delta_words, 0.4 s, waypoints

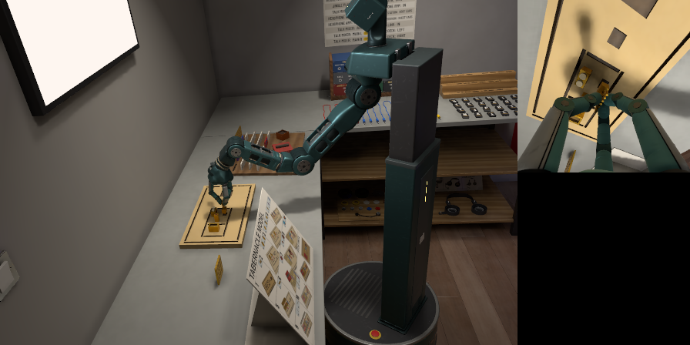R -242 909 1436, -4 100 -4, 99 3 -13, 2, tips 0 -12 152, 7 4 152, -6 4 152. Base. Camera 992, -6 48 87, 99 11 0

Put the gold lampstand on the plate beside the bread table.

R down 8 away 1 tipaway 1 close 2t501510495i494493495m511493493 B500500500
